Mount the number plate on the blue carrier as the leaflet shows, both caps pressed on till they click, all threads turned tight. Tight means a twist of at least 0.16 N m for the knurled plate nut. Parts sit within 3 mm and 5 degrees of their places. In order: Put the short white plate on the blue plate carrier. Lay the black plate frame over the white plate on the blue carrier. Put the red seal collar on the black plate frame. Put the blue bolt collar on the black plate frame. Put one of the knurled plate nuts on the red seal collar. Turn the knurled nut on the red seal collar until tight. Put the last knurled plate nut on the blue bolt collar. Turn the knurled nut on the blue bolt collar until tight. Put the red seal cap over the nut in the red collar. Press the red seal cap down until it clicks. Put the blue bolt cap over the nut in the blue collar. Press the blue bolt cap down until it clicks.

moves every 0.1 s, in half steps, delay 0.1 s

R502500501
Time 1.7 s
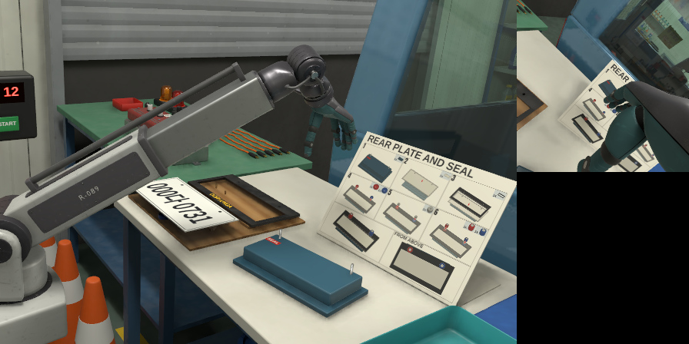C520 R548592571500600500575500567093t515490622i521603619m504605623r487605619l472601598e509556547

R502498501
R499492502e499492502
R499484502
R502478501e500476500
R502470501e501470498
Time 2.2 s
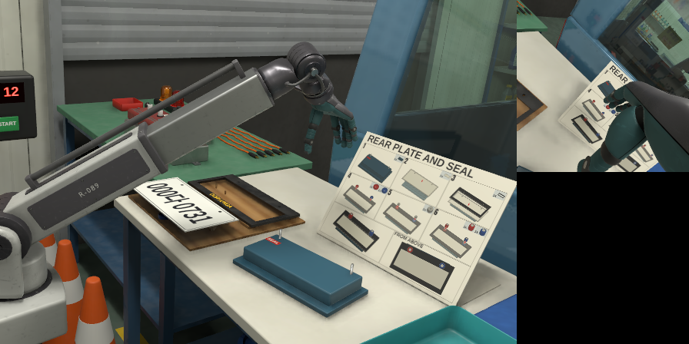C520 R548590571500600500575500567093t515490622i521603619m504605623r487605619l472601598e509554547

R502460501e501460502
R499456502e500456500
R501448502e500448500
R502452501e499450502
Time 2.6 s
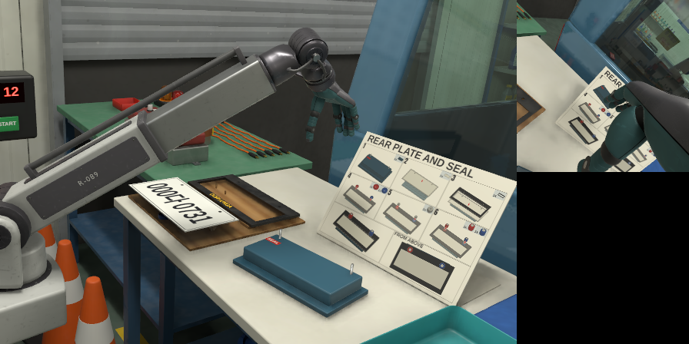C520 R548582571500600500575500567093t515490622i521603619m504605623r487605619l472601598e510546547

R502454501e500452500
R500456500e500454500
R501452502e500452500
R501454502e500454500
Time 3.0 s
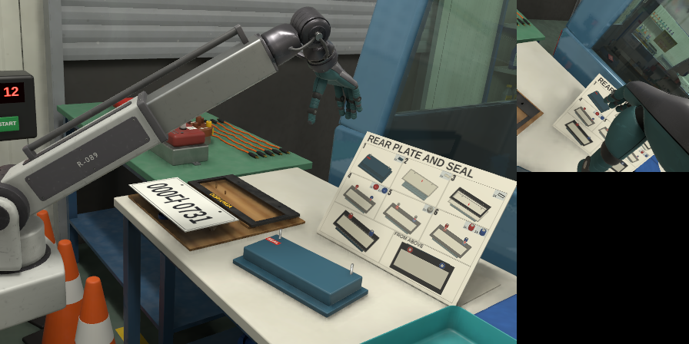C520 R548572571500600500575500567093t515490622i521603619m504605623r487605619l472601598e510535547

R502462501e499460502
R500462500e500462500
R502456501e500456500
R501462502e499460502
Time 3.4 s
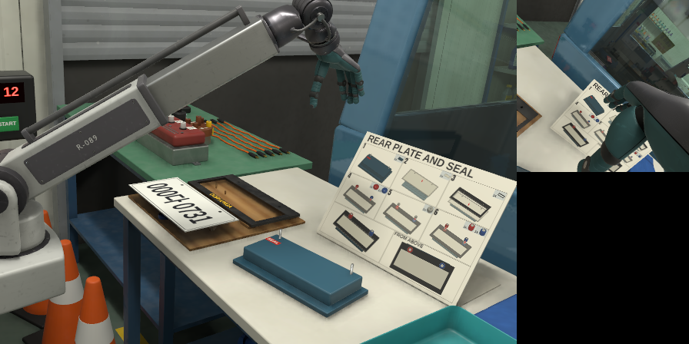C520 R548562571500600500575500567093t515490622i521603619m504605623r487605619l472601598e510526547

R501460502e500460500
R500464500e500462500
R500460500e500460500
R502456501e500456500
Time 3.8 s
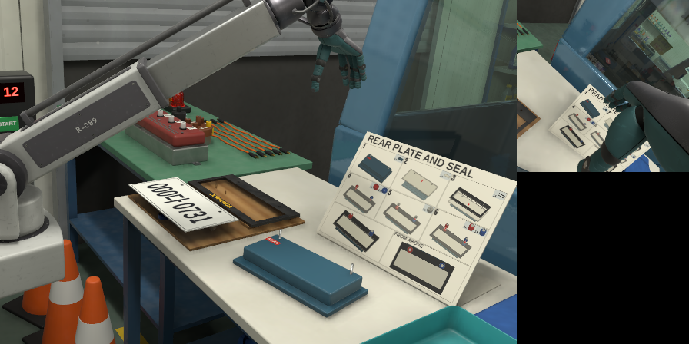C520 R548555572500600500575500567093t515490622i521603619m504605623r487605619l472601598e510518547

R501460502e502460501
R501460502e500460500
R501460502e500460500
R502464501e502464501
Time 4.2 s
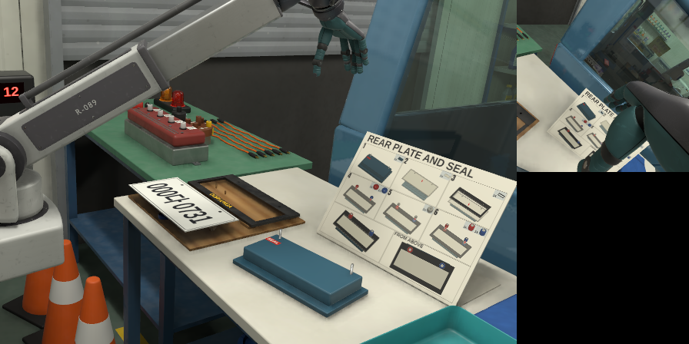C520 R548545571500600500575500567093t515490622i521603619m504605623r487605619l472601598e510509547

R502462501e500460500
R502458501e500458500
R499464502e500464500
R499462502e500462500
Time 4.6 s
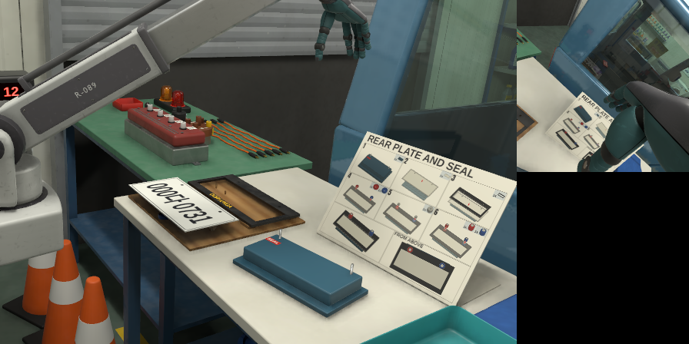C520 R548536571500600500575500567093t515490622i521603619m504605623r487605619l472601598e510500547

R502456501e500456500
R502460501e502460501
R502460501e499458502
R501456502e500456500
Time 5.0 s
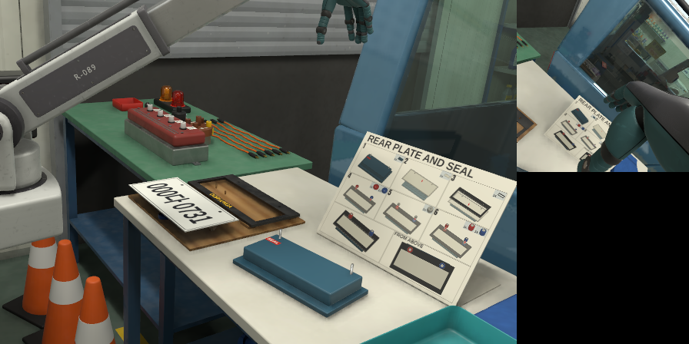C520 R548528571500600500575500567093t515490622i521603619m504605623r487605619l472601598e510492547

R501456502e500456500
R501464502e499462502
R502466501e500464500
R502468501e498464499
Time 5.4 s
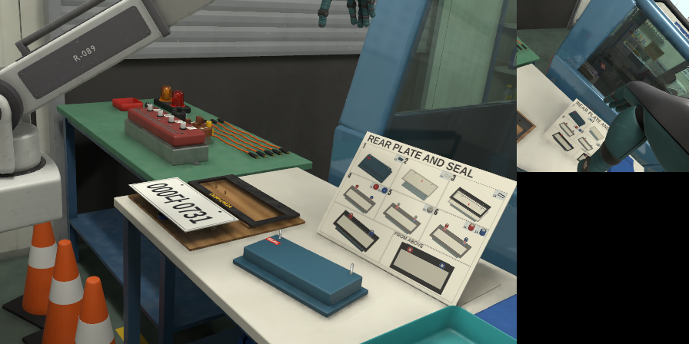C520 R548519571500600500575500567093t515490622i521603619m504605623r487605619l472601598e510483547

R500474500
R499482502e498480501
R501488502
hold
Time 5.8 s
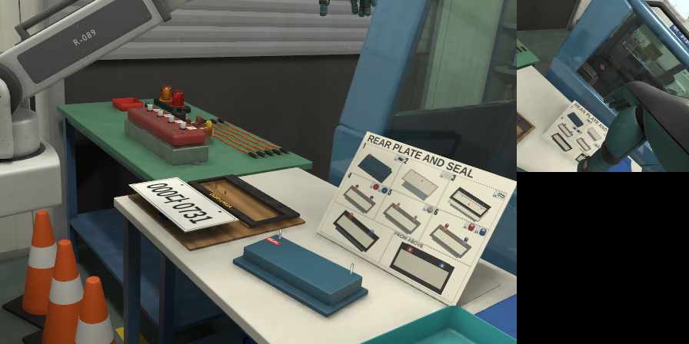C520 R548514571500600500575500567093t515490622i521603619m504605623r487605619l472601598e509477547

hold
hold
hold
hold
B495499503
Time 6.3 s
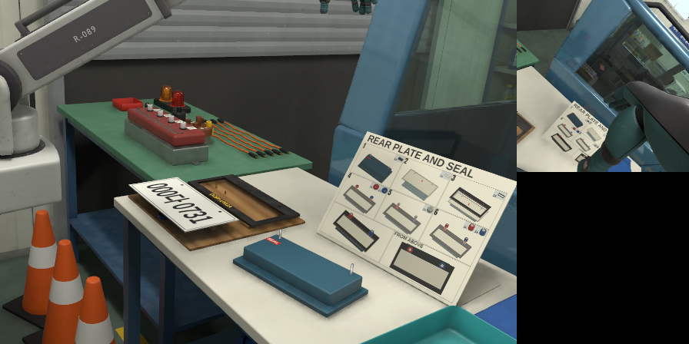C520 R548513571500600500575500567093t515490622i521603619m504605623r487605619l472601598e510476547

B486497508
B474495515
B464493521
R496496494 B455491527
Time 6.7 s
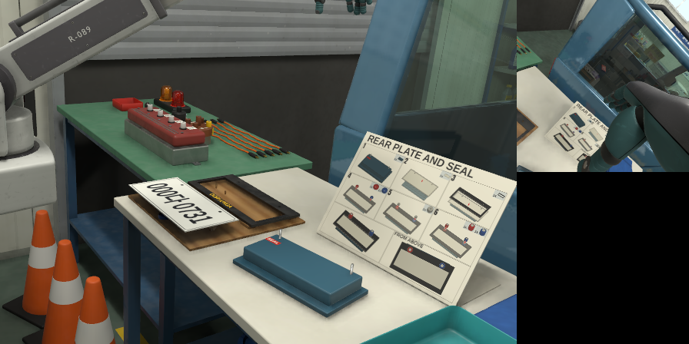C520 R544513572500600500573500568093t515490622i521603619m504605623r487605619l472601598e505476545

B447489531
B441488535
B437487538
B435486539
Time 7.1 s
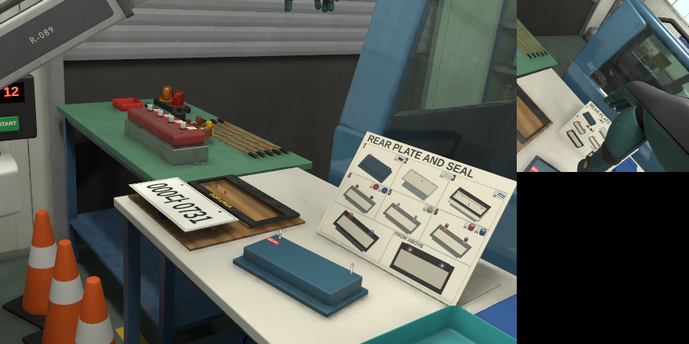C520 R525513569500600500567500575093t515490622i521603619m504605623r487605619l472601598e489476539

B433486539
B435486539
B439487537
B444488533
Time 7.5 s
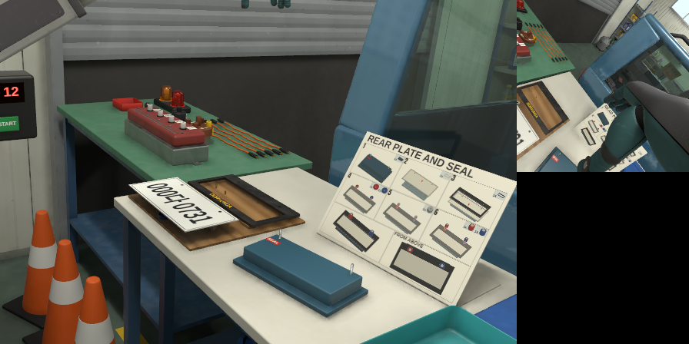C520 R501513562500600500557500582093t515490622i521603619m504605623r487605619l472601598e470476529

B451490529
B459492524
B469494519
B480496512
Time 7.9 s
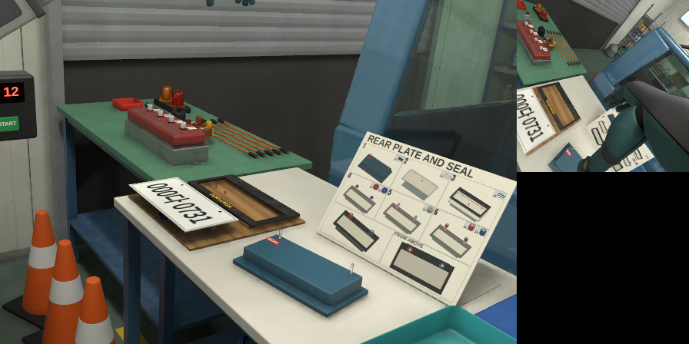C520 R485513556500600500550500587093t515490622i521603619m504605623r487605619l472601598e456477521

B491498505
hold
hold
hold
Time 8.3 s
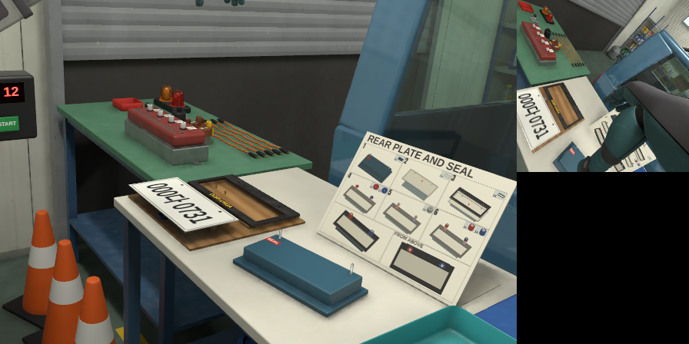C520 R481513554500600500548500588093t515490622i521603619m504605623r487605619l472601598e453477518

hold
hold
hold
hold
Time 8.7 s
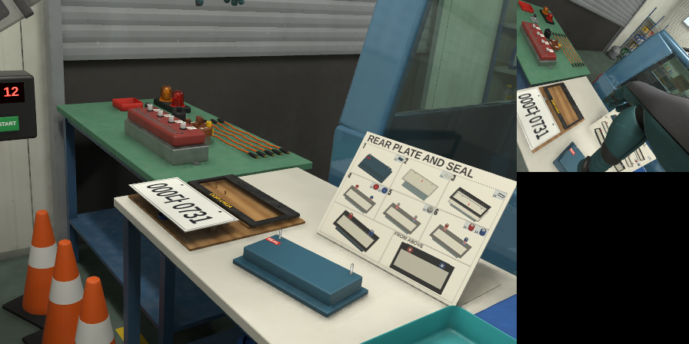C520 R481513554500600500548500588093t515490622i521603619m504605623r487605619l472601598e452476518

R502534511494494495500t500503500i500497501m500497500r500497500l500498501
R503570522487490488500t500506500i500494502m500493500r500494500l500496502
R503594530482486484500t500509500i500492502m500491500r500491500l500494503
R500602530479482482500t500510500i500491502m500490500r500490500l500494503
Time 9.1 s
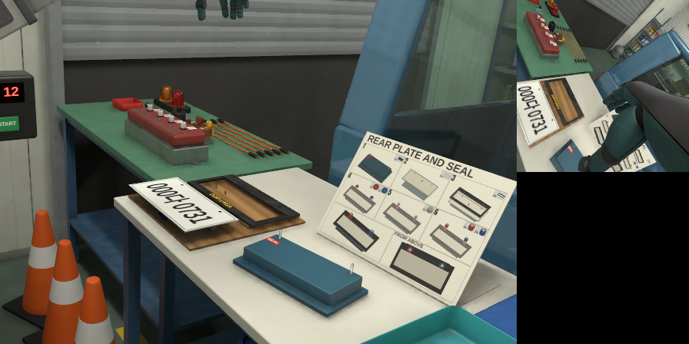C520 R481522557506600494544503590090t515495622i521599620m504600623r488601620l472598600e452482521

R496608529477480481500t500511500i500491502m500489500r500489500
R493608527476480482500t500511500i500493502m500489500r500489500l501495502
R490608527474478481500t500510500i500492501m500489500r500489500l501494503
R485606527475476479500t500508500i500491500m500489500r500490500l500494502
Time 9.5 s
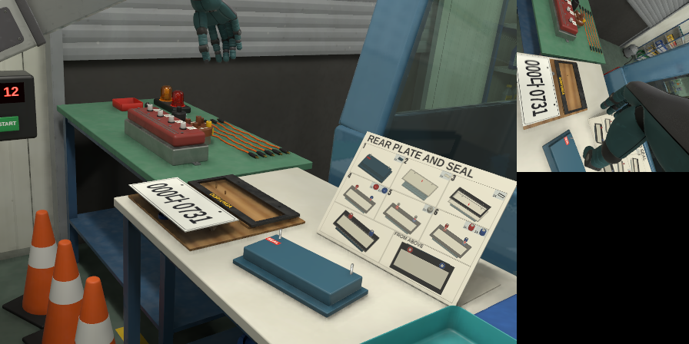C520 R481545562521595479532514594064t515508622i521589623m504586623r488587620l472592603e448500531

R481606523474472478500t500506500i500490500m500489500r500490500l500493502
R477608521471470479500t500505500i500490500m500495500r500495500l500492502
R473608520469468478500t500505500i500495500m500495500r500495500
R470608518468466476500t500506500i500495500r500496500l500495501
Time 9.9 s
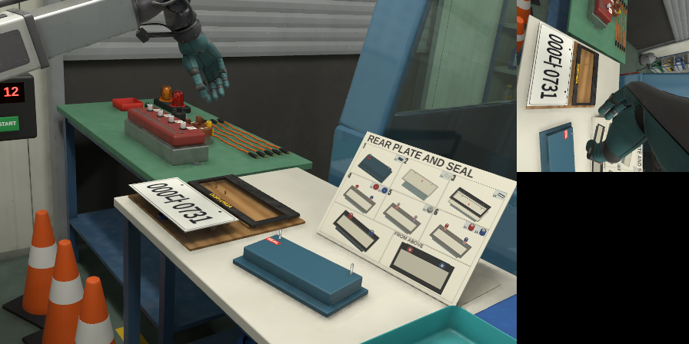C520 R477568566541585466515530594044t515516622i521576623m504575623r488576620l472582606e440520540

R467604515468464476500t500498500m500498500l500494501
R462600514467462478500t501509498i500490499m500496499l500494501
R461592513467460478500t500499500i500499500m500499500
R459588512467460478500t500502500
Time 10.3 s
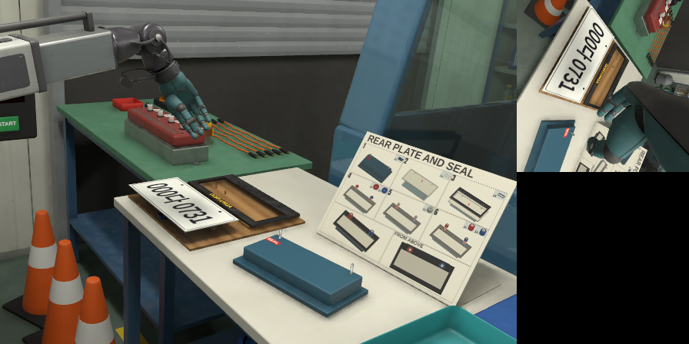C520 R471589569564566462498551586033t516522622i521569623m504571623r488573620l472575607e427541547

R458580509468460479500t499501500l501499500
R457576508467460481500
R454570508469458482500
R451566509470458480500l500499500
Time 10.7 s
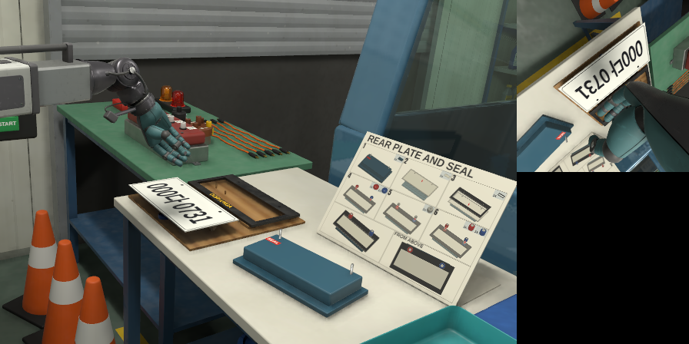C520 R464604571582548469486570570034t515523622i521572623m504572623r488573620l473574607e414558550

R451562506470458480500
R451560506469458482500
R449556505469458482500l500499500
R448552507469456482500
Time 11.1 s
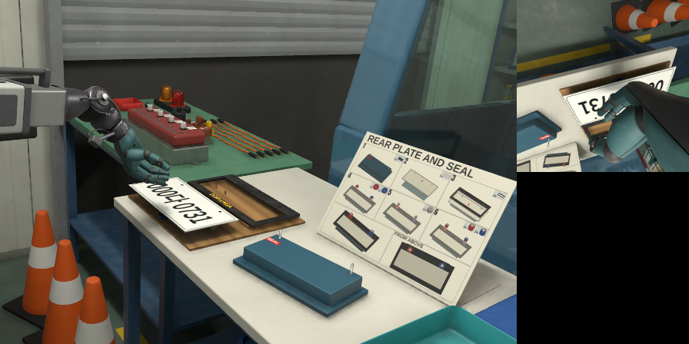C520 R452618573596528491479588543034t515523622i521572623m504572623r488573620l473573607e400573549

R446550505469456482500
R444548506470456483500
R442546505470456483500
R445546504473458483500
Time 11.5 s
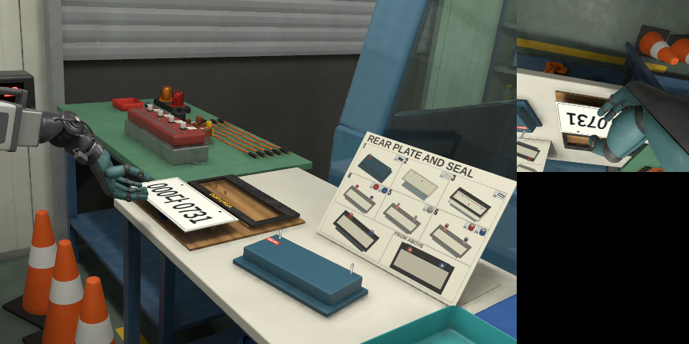C520 R440628575597515518483597515034t515523622i521572623m504572623r488573620l473572607e387585545

R468552509478464486500
R492556514482474491500
R514548515491486496500
R523536512
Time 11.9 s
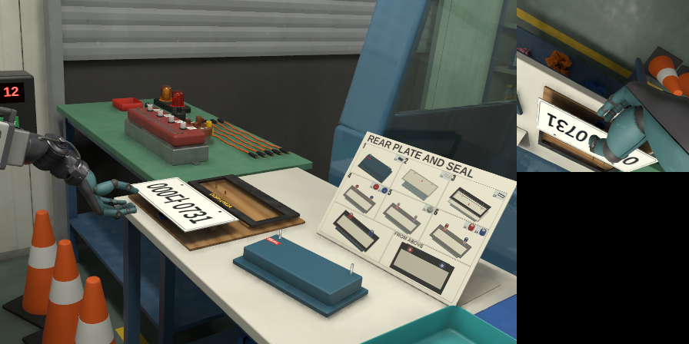C520 R434638578592510538491600496034t515523622i521572623m504572623r488573620l473572607e379596542

R520520507
R508506503499500502500
hold
hold
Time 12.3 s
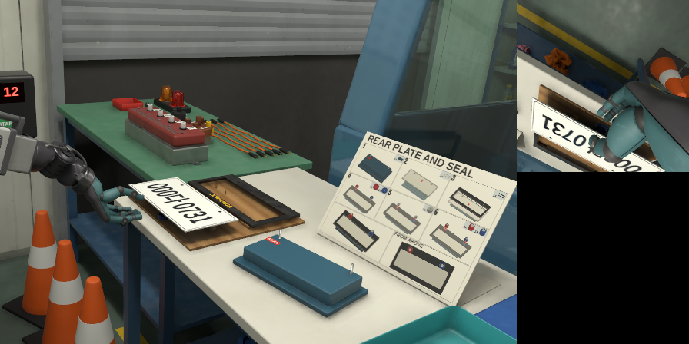C520 R437642580591510539491600496034t515523622i521572623m504572623r488573620l473572607e382600544

R519508521
R536516542500498500500
R546514546
R544506538
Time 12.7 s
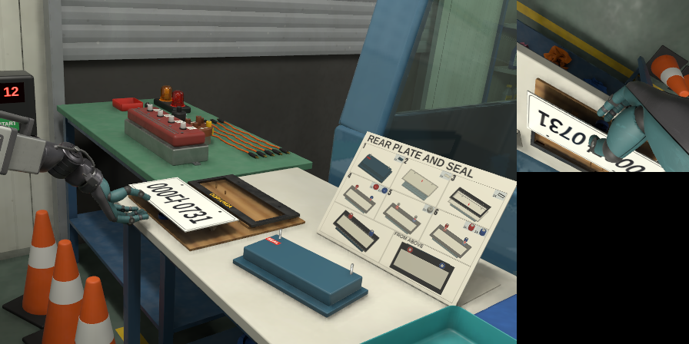C520 R442644585591510540491600496034t515523622i521572623m504572623r488573620l473572607e386602548

R544502532
R540500527
R530496520
R522492514
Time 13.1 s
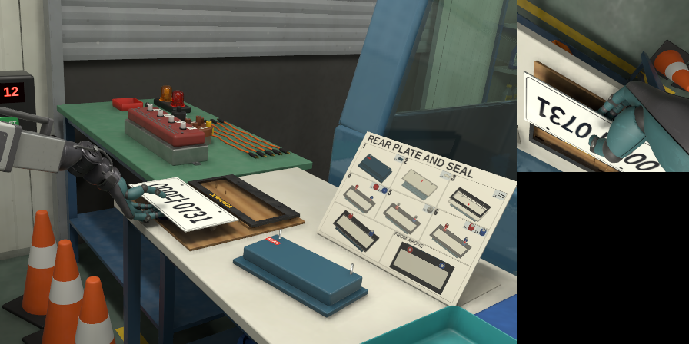C520 R450644592591510540491599496034t515523622i521572623m504572623r488573620l473572607e394603555

R511492508
hold
Rl500501500
hold
Rt501506501i500494500l500502500
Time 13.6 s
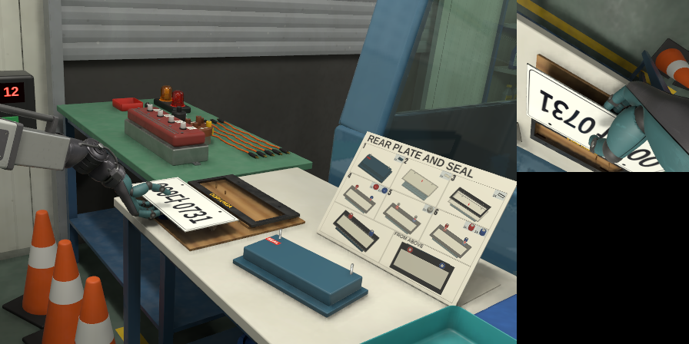C520 R452643593591510540491600496034t515523622i521572623m504572623r488573620l473574607e396602557

Rt503519499
Rt505530490i500498500
R503500500t506531486i500494500
Rt505525486
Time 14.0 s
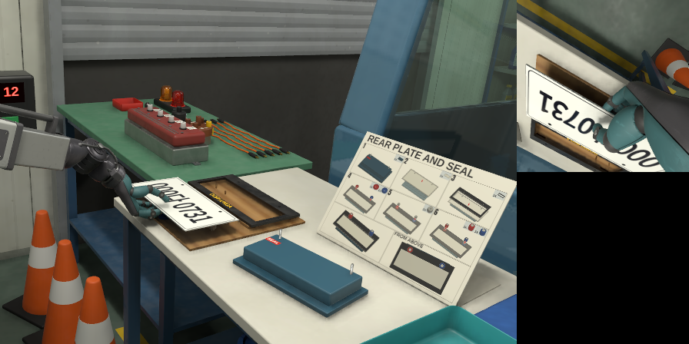C520 R452643593591510540491600496009t519547617i521570623m504572623r488573620l473575607e396602557

hold
Rt503519486i500494499
Rt504522481
Rt504523477
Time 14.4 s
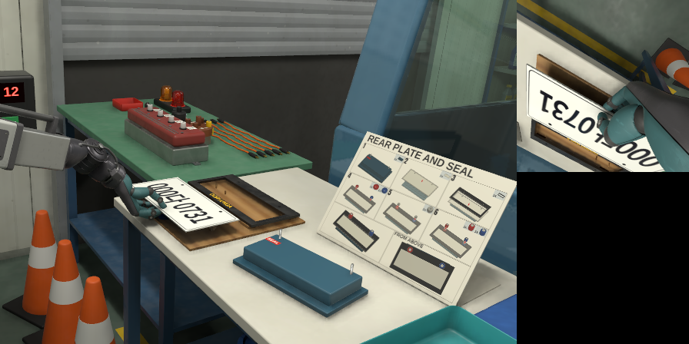C520 R452643593591510540491600496000t521559611i522571624m504572623r488573620l473576607e396602557

Rt504523475
R500504500t504522476i500491499
Ri500490499
hold
R500502500
R498490499504500495500
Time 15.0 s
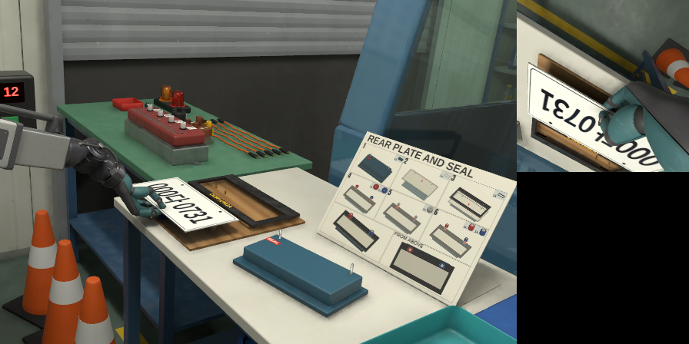C520 R452642593591510540492600495000t521561610i522573624m504573623r488573620l473577607e396602557

R497474498507500490500
R495464496507500488500
R497462498507500488500
R498464499505500489500t504519479i499485498m500495499
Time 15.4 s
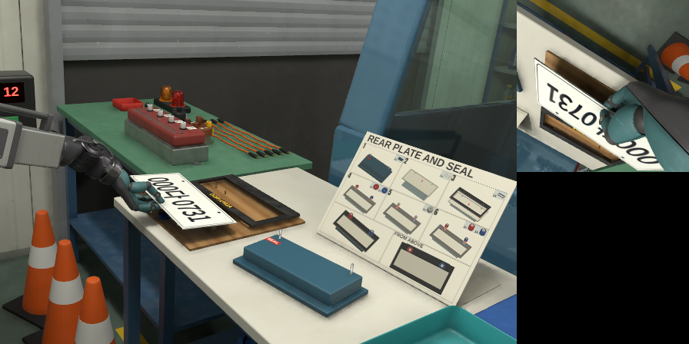C520 R451637592591502541499600499000t521564608i523577624m504576624r487575620l473576607e394600555

R498468499505500489500t504518480
R498482499
hold
Ri499486499
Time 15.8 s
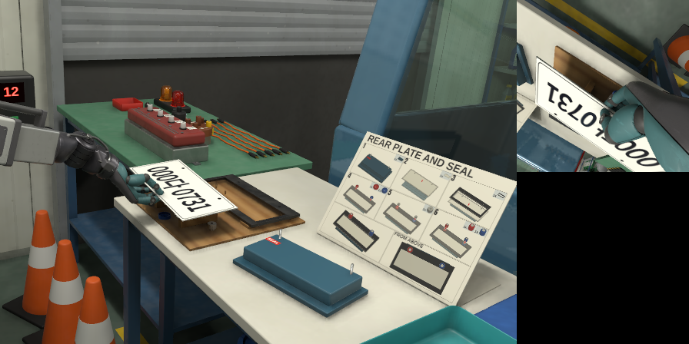C520 R451631592591495541504600502000t521565607i523577624m504576624r487575620l473576607e392598554

hold
R506498499501500498500
R531486488505500494500
R559474477509500487500
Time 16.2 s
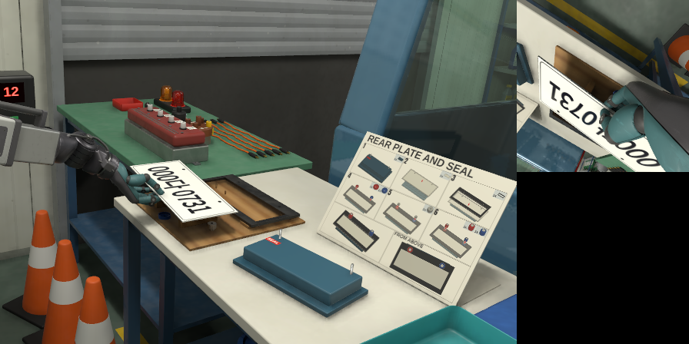C520 R452631592591494541505600502000t521565607i523578624m504576624r487575620l473576607e392598554

R579468464512500484500
R586464457510498483500
R589464449509496482500
R589464443507494483500
